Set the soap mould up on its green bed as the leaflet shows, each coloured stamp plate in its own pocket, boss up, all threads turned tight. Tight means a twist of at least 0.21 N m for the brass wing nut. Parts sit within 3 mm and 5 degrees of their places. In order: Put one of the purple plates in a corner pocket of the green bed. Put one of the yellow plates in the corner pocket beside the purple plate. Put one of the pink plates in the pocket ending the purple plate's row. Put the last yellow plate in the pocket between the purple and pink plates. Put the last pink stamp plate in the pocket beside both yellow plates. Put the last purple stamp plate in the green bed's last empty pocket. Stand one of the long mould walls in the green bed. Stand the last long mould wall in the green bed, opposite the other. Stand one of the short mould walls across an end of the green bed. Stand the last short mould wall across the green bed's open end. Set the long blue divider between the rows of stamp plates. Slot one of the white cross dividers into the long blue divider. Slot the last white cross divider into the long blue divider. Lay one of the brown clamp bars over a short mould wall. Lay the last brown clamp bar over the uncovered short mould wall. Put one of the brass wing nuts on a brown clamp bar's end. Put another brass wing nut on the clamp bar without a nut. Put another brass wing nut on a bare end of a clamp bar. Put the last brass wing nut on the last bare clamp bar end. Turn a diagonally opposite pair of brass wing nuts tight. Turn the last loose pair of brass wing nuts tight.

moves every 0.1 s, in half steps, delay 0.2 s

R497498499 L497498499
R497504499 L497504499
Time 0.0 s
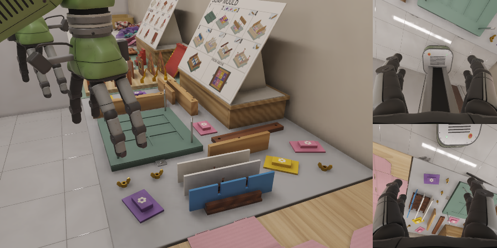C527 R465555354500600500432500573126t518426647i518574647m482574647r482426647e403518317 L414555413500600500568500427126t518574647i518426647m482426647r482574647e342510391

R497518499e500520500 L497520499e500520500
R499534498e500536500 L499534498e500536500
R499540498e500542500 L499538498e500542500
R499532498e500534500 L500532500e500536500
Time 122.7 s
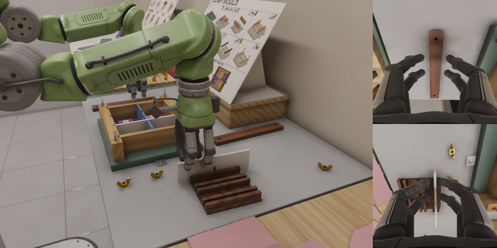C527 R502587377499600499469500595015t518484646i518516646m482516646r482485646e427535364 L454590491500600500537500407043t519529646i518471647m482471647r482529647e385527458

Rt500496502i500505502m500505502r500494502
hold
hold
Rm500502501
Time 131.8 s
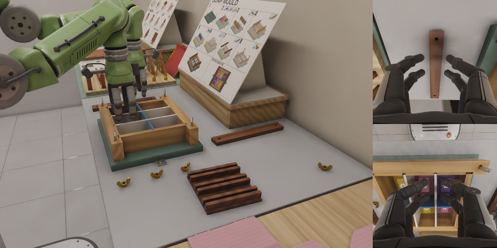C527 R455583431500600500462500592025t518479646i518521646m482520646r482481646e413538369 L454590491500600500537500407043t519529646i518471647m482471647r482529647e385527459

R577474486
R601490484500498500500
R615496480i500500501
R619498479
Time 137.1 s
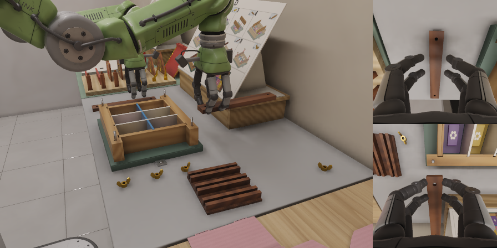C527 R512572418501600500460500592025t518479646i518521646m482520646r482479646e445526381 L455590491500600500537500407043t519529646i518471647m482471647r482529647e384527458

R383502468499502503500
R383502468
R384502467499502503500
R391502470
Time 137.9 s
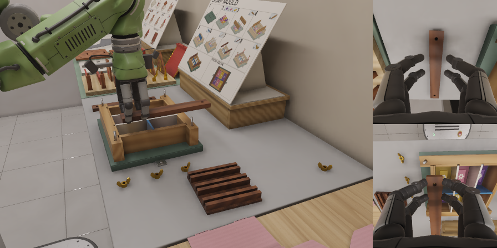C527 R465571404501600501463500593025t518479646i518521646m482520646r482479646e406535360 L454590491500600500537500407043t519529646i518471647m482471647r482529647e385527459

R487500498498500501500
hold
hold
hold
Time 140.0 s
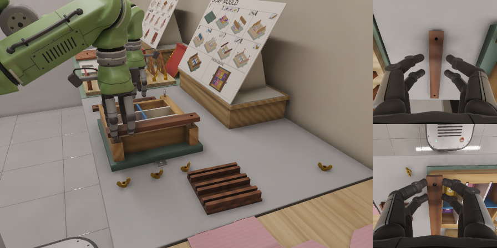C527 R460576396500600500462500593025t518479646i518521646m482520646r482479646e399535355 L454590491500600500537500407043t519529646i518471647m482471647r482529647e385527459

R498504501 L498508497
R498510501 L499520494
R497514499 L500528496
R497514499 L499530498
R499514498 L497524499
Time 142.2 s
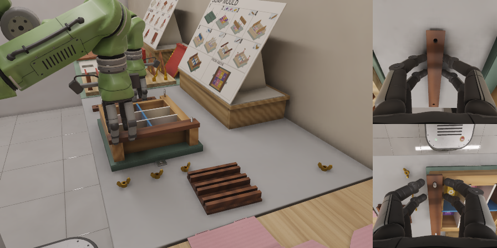C527 R461579396500600501462500593042t518471646i518528646m482528646r482472646e398537355 L455597490500600500537500407028t519522647i518478647m482478647r482522647e385529458

R566470523500482500500 L499472498m500538479r500462480
R590484518500476500500 L504448486
R608494508500472500500 L513426470t500474488r500463480
R614504486499470498500 L526414444
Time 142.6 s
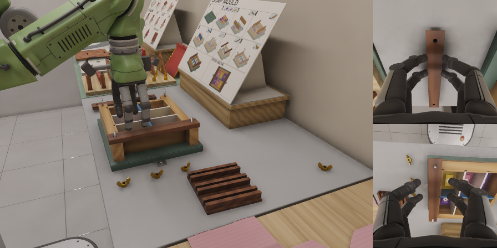C527 R469571399500600501454499589054t518465646i518535647m482535646r482465647e408533361 L454595490500600500537500407025t519520646i518479646m482479646r482520646e385528458

R608514464501470497500 L537412419
R591534450501472497500 L541428406
R572552448501476497500 L539450407
R545566458501484497500 L528474429
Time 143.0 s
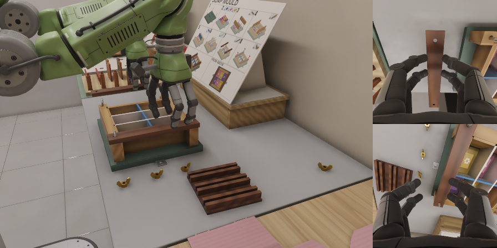C527 R493572398499600500437499577054t518465646i518535647m482535646r482465647e426531368 L460578480500600500537500407025t519520646i518479646m482479646r482520646e386524457

R524566473500492496500 L517490456
R507550489500496496500 L506496483
R499530498 L500498496
R498514501
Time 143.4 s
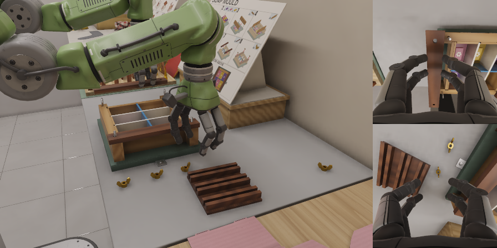C527 R504584389499600500427499569054t518465646i518535647m482535646r482465647e432533367 L467572465500600501537501407025t519520646i518479646m482479646r482520646e391521454

hold
R497500499
hold
hold
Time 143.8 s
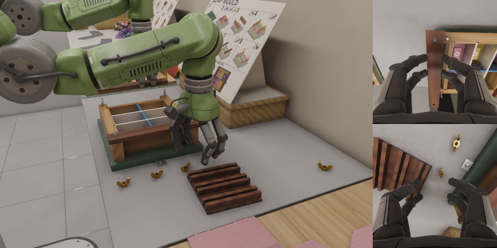C527 R505589389500600500427500568054t518465646i518535647m482535646r482465647e431534367 L467572465500600500537500407025t519520646i518479646m482479646r482520646e392521454

hold
L502500487
L507502475
L510504473
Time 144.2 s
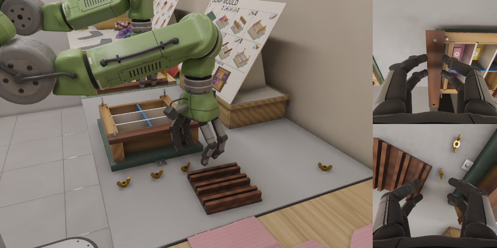C527 R505589389500600501427500568054t518465646i518535647m482535646r482465647e431534367 L467572464500600500537500407025t519520646i518479646m482479646r482520646e392521454

L508504477
L504504486
L501504493
L498508497
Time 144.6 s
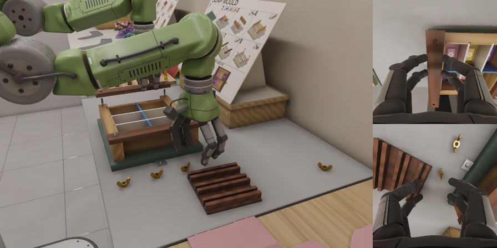C527 R505589389500600501427500568054t518465646i518535647m482535646r482465647e431534367 L469573459500600500537500407025t519520646i518479646m482479646r482520646e393522453

L497514499
L497514499
L498508501
L500502500
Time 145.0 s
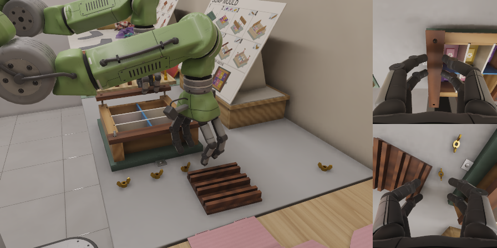C527 R505589389500600501427500568054t518465646i518535647m482535646r482465647e431534367 L470575459500600500537500407025t519520646i518479646m482479646r482520646e393522453

hold
L497498499
hold
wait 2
Rt500505500i500494500m500495501r500506500 L497504499
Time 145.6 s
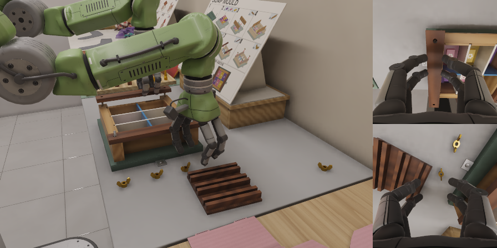C527 R505589389500600501427500568054t518465646i518535647m482535646r482465647e431534367 L470576459500600500537500407025t519520646i518479646m482479646r482520646e393523453

Rt500511500i500489500m500489501r500511500 L496510500
Rt500512500i500488500m500488500r500512500 L496512500
Rt500512500i500488500m500487500r500513500 L498512501
Rt500512500i500488500m500488500r500513500 L500514500
Rt500506498i500490497m500490497r500510497 L498514501
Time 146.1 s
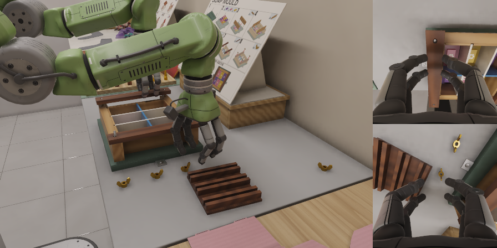C527 R505589389500600501427500568036t518474647i518526647m482526647r482473647e431534367 L469578459500600500537500407025t519520646i518479646m482479646r482520646e393524453

Rt500501500i500498500m500498500r500502500 L497510499
Rt500501500i500498499m500497499r500503499 L497502499
Rt500511496i500485494m500485494r500516494
Rt500501501i500499501m500499501r500501501
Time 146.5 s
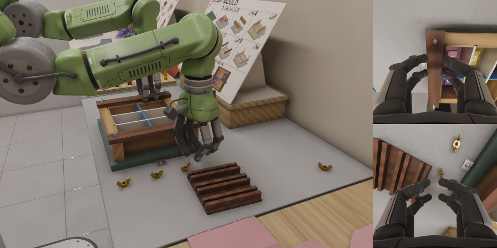C527 R505589389500600501427500568015t518484646i518515646m482515646r482485646e431534367 L469581459500600500537500407025t519520646i518479646m482479646r482520646e393525453

Rt500502500i500497500m500497500r500503500
R498498501t500508497i500489496m500489495r500511495
R495500507501502502500t500499501i500503501m500504501r500496501
R493502516t500496502
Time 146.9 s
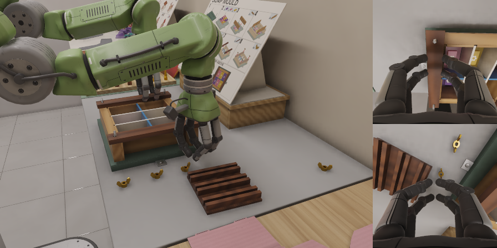C527 R505589389500600501427500568007t518487646i518511645m482510645r482490645e431534367 L470581459500600500537500407025t519520646i518479646m482479646r482520646e393525453

R493504516501502502500m500507503
R494504513501502502500
R493502508i500502501
R496504505501500502500
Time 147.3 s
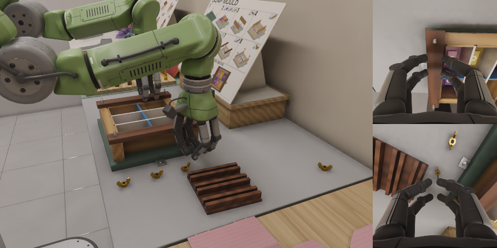C527 R504589391499600501428499569008t518487646i518511645m482512646r482488646e431534368 L470581459500600500537500407025t519520646i518479646m482479646r482520646e393525453

R497508502
R498514501
R498522501
R498530501
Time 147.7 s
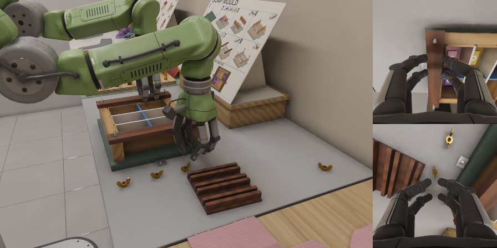C527 R503591393498600501428497569011t518486647i518514647m482514646r482486646e431534368 L469581459500600500537500407025t519520646i518479646m482479646r482520646e393525453

R498526501
R497516499
R497506499
hold
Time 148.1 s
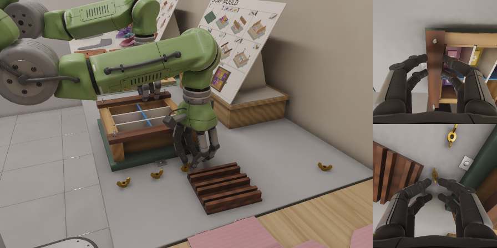C527 R503596393498600501428497569011t518486647i518514647m482514646r482486646e431535368 L469581459500600500537500407025t519520646i518479646m482479646r482520646e393525453

hold
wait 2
Rt500505500i500495500m500495500r500504500 Lt500487495i500521492m500521492r500480493
R500500500 L498502501t501500500i500501500m500501500r500499500
Rt500505500i500495500m500495500r500504500 Lt500501500i500499500m500499500r500501500
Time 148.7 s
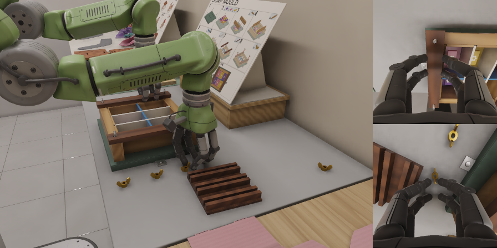C527 R503597393498600502428497569011t518486647i518514647m482514647r482486646e431535368 L469581459500600500537500407025t519520646i518479646m482479646r482520646e393525453

Rt500505500i500495500m500495500r500504500 Lt500501500i500499500m500499500r500501500
Rt500505500i500495500m500495500r500504500 L497500499t500501500i500499500m500499500r500501500
Rt500500499i500499500r500504500 L497494499t500502500i500498500m500498500r500502500
R497498499t500504498i500493497m500495498r500504498 L498486501t500509500i500491500m500491500r500509500
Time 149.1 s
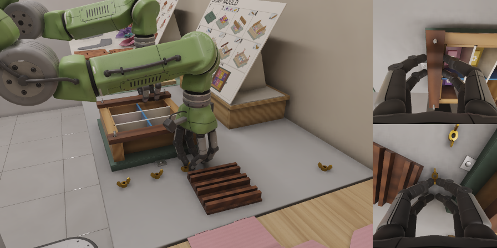C527 R503597393498600502428497569001t518492647i518509647m482507647r482491646e431535368 L469581459500600500537500407030t519523646i518477646m482477647r482523646e393525453

Rt500513494i500481490m500483491r500516492 L495476507500498500500t500512500i500488500m500488500r500512500
R497488499t500521489i500471483m500473483r500526484 L488460528500492500500i500491500
R497476499t500523487i500468480m500470480r500529481 L482446549500486500500m500495500
R497456502 L472448576500480500500
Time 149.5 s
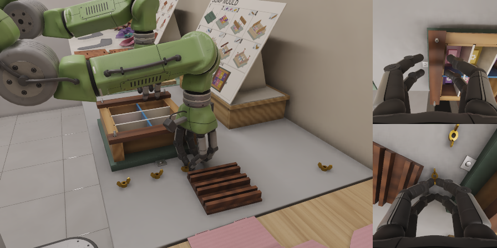C527 R503597393498600502428497569000t518494647i518508647m482505646r482494646e431535368 L469577460500600500538500407049t519533646i518468646m482468647r482532646e393524453

R498438504r500528482 L464462599500474500500
R496418514 L460478612501472502500
R492410530i500468480 L459492615501470502500
R489416557 L462500604501472502500
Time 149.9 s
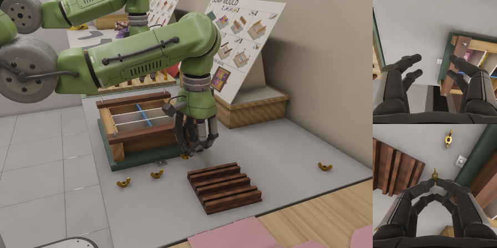C527 R503587393498600502428498569000t518495646i518507647m482504646r482494645e431534368 L463568477501600500552499415054t519535646i518465646m482465647r482535646e390521456

R485430580 L468500589501476502500
R480452599 L476500564501484502500
R478470611501498502500 L483500539502490499500
R477486617 L491500517
